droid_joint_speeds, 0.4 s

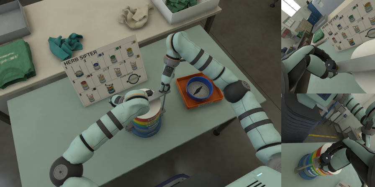R joints 83 34 -39 57 159 -139 -27, 537 -108 313, 0 0 -100, -59 80 0, 29, tips 12 18 105, 18 60 106, 4 59 106. L joints 94 45 -67 101 109 -133 150, 537 107 312, 0 0 -100, -85 -52 0, 29, tips 13 -18 105, 18 -60 105, 3 -60 105. Torso joints 255. Base. Camera 194 154 1062, 43 -18 -89, -43 -90 -3

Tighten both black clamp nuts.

[-0.43, 0.25, 0.33, 0.86, -1.07, 1.04, 0.80, 0.85, 0.005, 0.042, -0.017, -0.002, -0.030, -0.010, 0.000, -0.019, -0.006, -0.69, 0.11, 0.81, 0.26, -0.70, 0.69, -1.95, 0.86, 0.004, -0.043, -0.017, -0.002, 0.034, -0.012, -0.001, 0.020, -0.007, 0.004, 0.000, 0.000, 0.000]
